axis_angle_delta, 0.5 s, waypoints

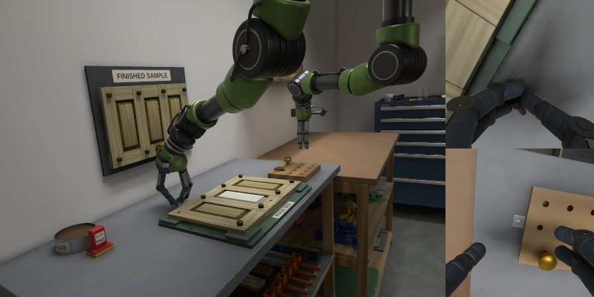R 390 -442 92, 0 1 -100, -26 97 1, 73, tips 0 -46 145, 12 45 147, -12 45 147. L 602 76 19, 2 1 -100, 89 45 3, 2, tips 0 10 145, 12 -5 145, -12 -14 147. Base. Camera 3 678 320, 56 -81 -19, -83 -55 -9

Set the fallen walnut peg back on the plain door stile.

right position: 0.0 0.0 0.5; gripper: 7.4; thumb: 0.0 0.0 0.0; index: 0.0 0.0 0.0; middle: 0.0 0.0 0.0
left position: 0.0 0.0 1.9; rotation: -0.03 0.94 0.33 0.1; gripper: 0.0; thumb: 0.0 -0.3 -0.1; index: 0.0 0.1 0.0; middle: 0.0 0.8 -0.3
base: 0.0 0.0 0.0
